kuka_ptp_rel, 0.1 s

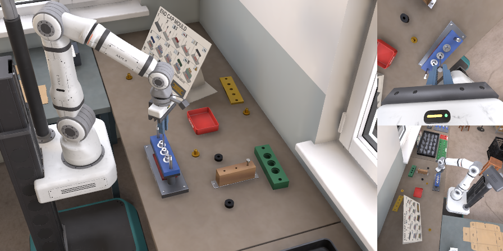R joints 29 -7 127 1 60 15, 345 -156 946, -1 1 -100, -70 -72 0, 12. Torso joints 353. Base. Camera 69 -1370 2015, 22 73 -65, 96 -29 0

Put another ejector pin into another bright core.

PTP_REL {A1 -0.05, A2 0.48, A3 0.39, A4 0.01, A5 -0.86, A6 0.04}
GRIP(0.4)
